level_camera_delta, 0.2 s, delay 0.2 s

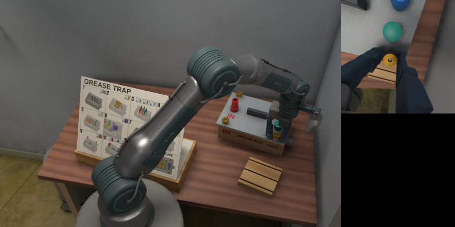R 350 1060 883, 0 100 0, 89 0 -46, 35. Base. Camera 1197, -4 72 69, 100 6 0

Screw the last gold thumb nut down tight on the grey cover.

R500500516501395500500 B500500500
